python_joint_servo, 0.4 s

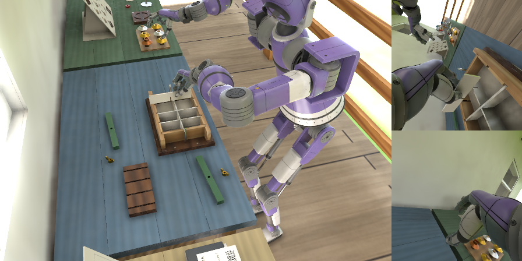R joints 97 117 -85 133 16 -53 103, 394 -531 223, 52 -22 -83, 54 -66 52, 67, tips 15 6 124, 23 88 125, 6 88 125, -10 40 66. L joints 111 11 -103 113 35 -45 21, 418 -184 113, 55 -13 -82, 10 99 -8, 0, tips 15 -38 124, 24 -52 125, 7 -53 125, -10 -39 61. Torso joints 455. Base. Camera 749 875 946, -26 -68 -69, -93 37 0
right.servo_j([1.698, 2.035, -1.486, 2.325, 0.271, -0.928, 1.801])
right.gripper.move(0.067)
right.move_thumb(0.015, 0.006, 0.124)
right.move_index(0.023, 0.088, 0.125)
right.move_middle(0.006, 0.088, 0.125)
right.move_ring(-0.010, 0.040, 0.066)
left.servo_j([1.939, 0.194, -1.799, 1.972, 0.609, -0.785, 0.369])
left.gripper.move(0.000)
left.move_thumb(0.015, -0.038, 0.124)
left.move_index(0.024, -0.052, 0.125)
left.move_middle(0.007, -0.053, 0.125)
left.move_ring(-0.010, -0.039, 0.061)
torso.move(0.455)
base.move(0.000, 0.000, 0.000)

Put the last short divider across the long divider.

right.servo_j([1.698, 2.035, -1.488, 2.325, 0.270, -0.927, 1.802])
right.move_middle(0.006, 0.087, 0.125)
left.servo_j([1.861, 0.114, -1.802, 1.954, 0.503, -0.860, 0.430])
left.move_thumb(0.016, -0.049, 0.120)
left.move_index(0.022, -0.046, 0.124)
left.move_middle(0.006, -0.048, 0.122)
